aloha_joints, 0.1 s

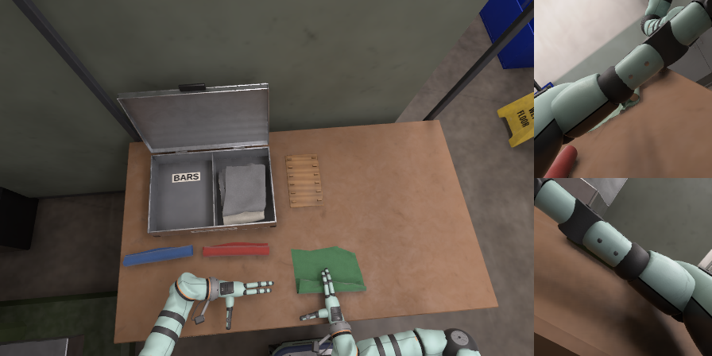R joints 57 28 -85 110 19 -107 146, 464 -1 817, 47 18 -86, 88 -13 45, 81, tips 103 4 28, 22 120 81, 6 124 91. L joints 66 66 -83 73 -33 76 61, 483 229 876, -18 -50 -85, -15 87 -47, 81, tips 103 -4 28, 23 -121 81, 4 -129 85. Torso joints 237. Base. Camera 489 180 1891, 34 -4 -94, -9 -100 0
[1.155, 1.161, -1.446, 1.283, -0.580, 1.330, 1.070, 1.00, 0.103, -0.004, 0.028, 0.023, -0.121, 0.081, 0.004, -0.129, 0.085, 1.000, 0.496, -1.483, 1.917, 0.327, -1.874, 2.552, 1.00, 0.103, 0.004, 0.028, 0.022, 0.120, 0.081, 0.006, 0.124, 0.091, 0.237, 0.000, 0.000, 0.000]

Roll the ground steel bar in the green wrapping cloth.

[1.156, 1.159, -1.446, 1.279, -0.581, 1.333, 1.070, 1.00, 0.103, -0.004, 0.028, 0.023, -0.120, 0.081, 0.004, -0.129, 0.086, 1.001, 0.495, -1.489, 1.907, 0.328, -1.856, 2.554, 1.00, 0.103, 0.003, 0.028, 0.022, 0.120, 0.081, -0.003, 0.125, 0.089, 0.236, 0.000, 0.000, 0.000]
